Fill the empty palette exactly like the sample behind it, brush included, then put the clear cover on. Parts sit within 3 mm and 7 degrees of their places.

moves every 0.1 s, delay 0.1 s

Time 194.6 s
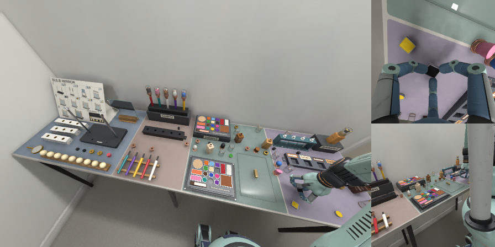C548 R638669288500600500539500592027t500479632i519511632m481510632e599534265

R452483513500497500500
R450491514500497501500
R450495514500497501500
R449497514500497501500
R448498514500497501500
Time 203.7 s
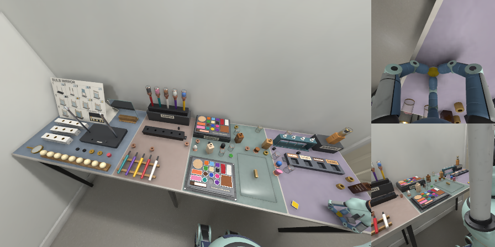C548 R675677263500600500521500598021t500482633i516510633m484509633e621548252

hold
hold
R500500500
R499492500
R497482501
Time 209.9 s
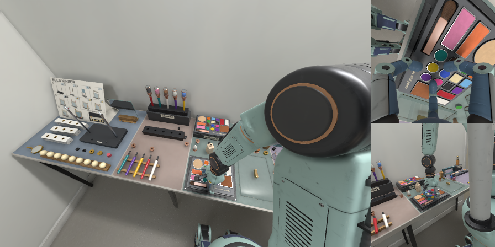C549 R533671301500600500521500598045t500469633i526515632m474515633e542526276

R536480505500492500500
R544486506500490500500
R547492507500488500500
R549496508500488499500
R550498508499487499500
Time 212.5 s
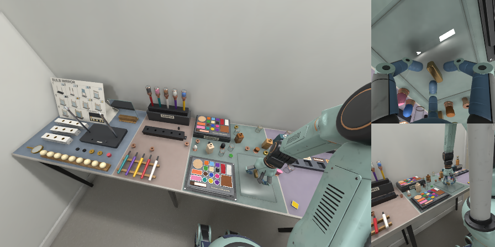C548 R596675309500600500468500595045t500470633i526515632m474515633e577533279

Rt500503500i496498500m505498500
hold
Rt500506500i496498500m504497500
Rt500505500i496497500m504497500
Rt500504500i496497500m504497500
Rt500503500i496498500m505498500
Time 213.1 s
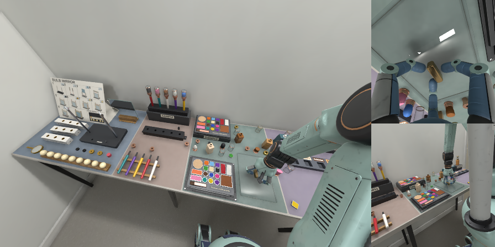C548 R596675309500600500468500595033t500476633i521512632m479512633e577533279

Rt500503500i496498500m505497500
Rt500503500i496498500m505497500
Rt500504500i496498500m505497500
Rt500504500i496498500m505497500
Rt500504500i501500500m505497499
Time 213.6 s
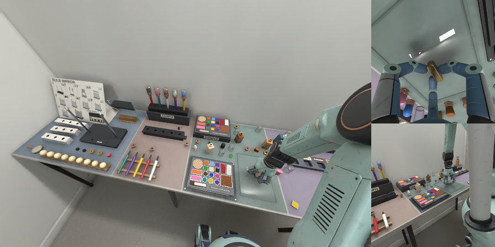C548 R596675309500600500468500595021t500481633i516510633m485508633e577533279

Rt500504500m506497499
Rt500499500m506497499
Rm506498499
Rm506498499
Rm506497499
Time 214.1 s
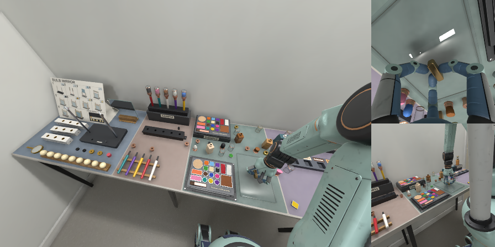C548 R596675309500600500468500595018t500482633i519510633m490505634e577533279

Rt500501499i498500499m502500498
Rt500505497i492497496m506497494
Rt500509495i487494492m511495490
Rt500510494i485493490m514494488
Rt500507496
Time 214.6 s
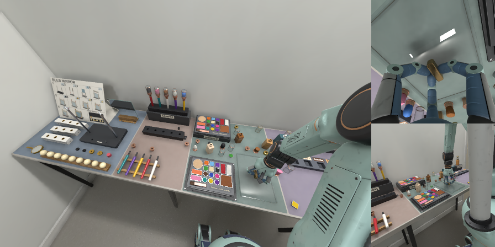C548 R596675309500600500468500595011t500487630i518509632m493500631e577533279

Ri485493491m513497491
hold
Rt500505497i486492491m513498492
hold
Rm513499492
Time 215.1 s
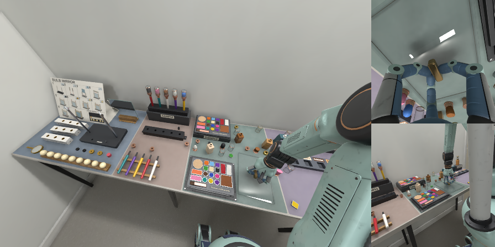C548 R596675309500600500468500595010t500488630i517509632m494499631e577533279

hold
hold
R500495500
R500486500500499500500i486491491
R497477499500495500500
R492470497500489500500i485491490m513500492
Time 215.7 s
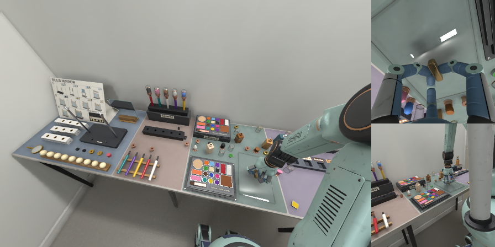C549 R596672309500600500467500595010t500488630i518509632m494499631e576531277

R486470494500484500500
R480476492500482500500
R477485491500482500500
R475491490499482501500
R474495490499483501500
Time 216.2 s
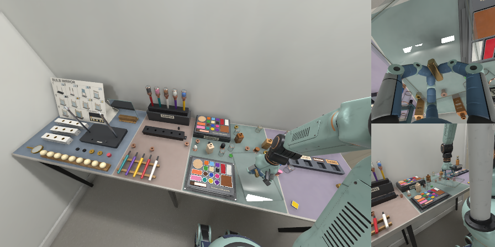C548 R587659306501600501442500581010t500488630i518509632m494499631e567521267

R474498491500483500500
R475500492500483500500
R475500493500482501500m513501492
R475499495500482501500i486491490
R475499497500483500500
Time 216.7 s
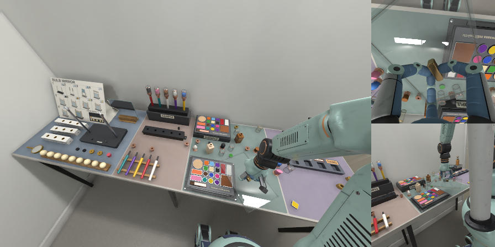C548 R573658301500600500418500557010t500488630i518509632m494499631e561518263

R475500499500483500500
R474500500500482501500
R475500503500483501500
R475500505500483500500
R475500506500482500500
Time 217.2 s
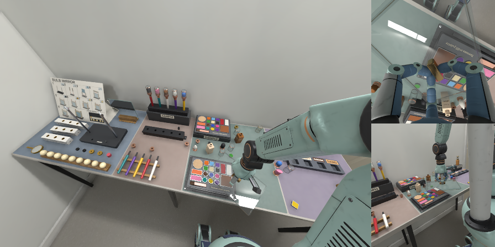C548 R559657301500600500404500527010t500488630i518508632m494499631e555517263

R474499508500482501500
R473500510500483501500
R473501511500483500500
R472504512500483500500
R471508512500483501500m513502492
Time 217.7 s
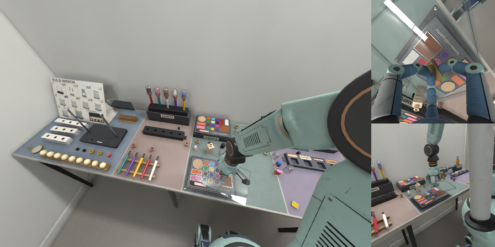C548 R544658306501600500400501493010t500488630i518508632m494499631e549518266

R476513510500485501500
R485517506500489500500
R494515502500494500500
hold
hold
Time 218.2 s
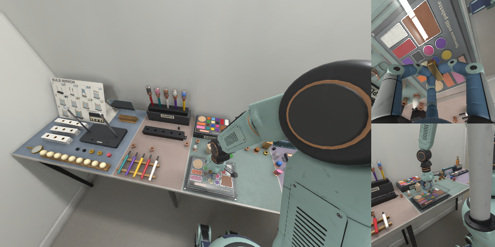C549 R534665311501600500405500470009t500488630i518508632m494499631e544524274

hold
R500500500
R499502501500499500500
R498506503501499500500
R498508503
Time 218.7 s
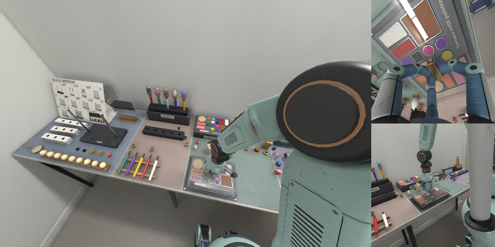C548 R534666311500600500405500469009t500488630i518508632m494499631e544524275

R499508502i486491490
R500507500
R500507499
R500506500
R500505500m513503493
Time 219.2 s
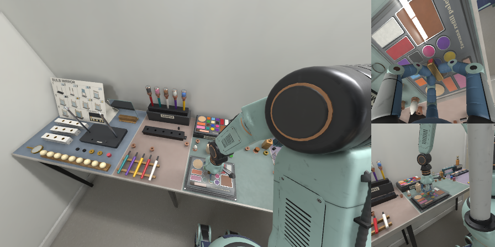C548 R533670312500600501405500469009t500488630i518508632m494499631e543527279

R500505500
R500504500
R500503500i486490489
R500502500
Rt500505497
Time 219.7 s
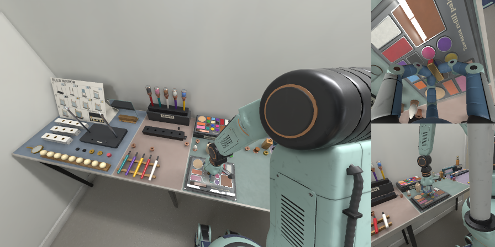C548 R533672312500600501405501469009t500488630i519508632m494499631e542529281

Ri485494491m512498491
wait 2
R500502500t500503498i487495492m509498493
Rt500495501i494499497m497505499
Rt500486503i504505500m484512502
Rt500483504i507506501m481514502
Rt500486502i509507501m481515502
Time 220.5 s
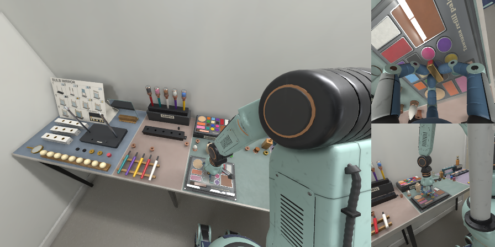C548 R533673312500600501405501469022t500479632i519510631m486505631e542529281

Rt500494500i506504501m491508501
Ri502501500m497503500
hold
hold
Rm501500500
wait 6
R500494500
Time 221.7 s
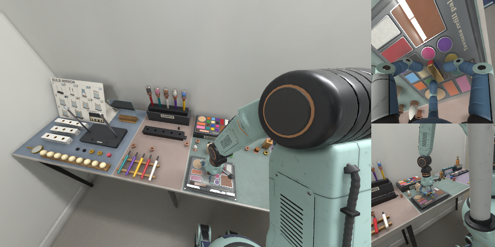C548 R533673312500600501405501469044t500470632i526515632m475515632e542529281

R500486500
R500475499
R500464496
R499457492
R497456486
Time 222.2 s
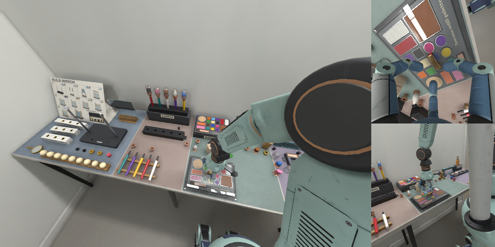C549 R533660311500600501405501469044t500470632i526515632m475515632e544522272

R496461482499500500500
R496472480
R497483485
R498493493
hold
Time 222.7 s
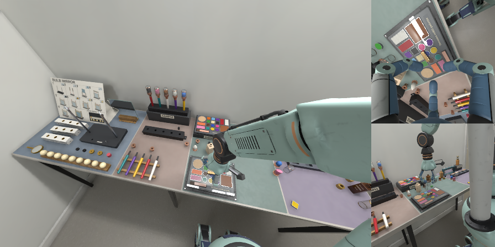C548 R531644302500600501405501469044t500470632i526515632m475515632e547512252

R500501501
hold
hold
hold
hold
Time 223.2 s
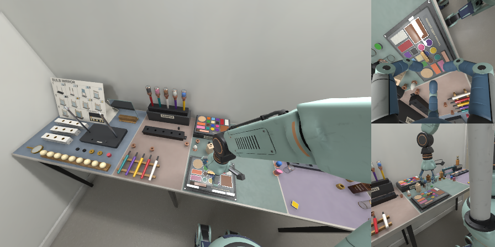C548 R531644302500600501405500469044t500470632i526515632m475515632e547512251

hold
hold
hold
hold
hold
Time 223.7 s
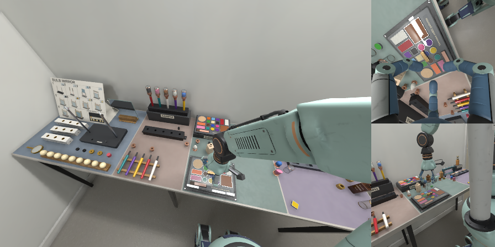C548 R531644302500600501405500469044t500470632i526515632m475515632e547512251

done
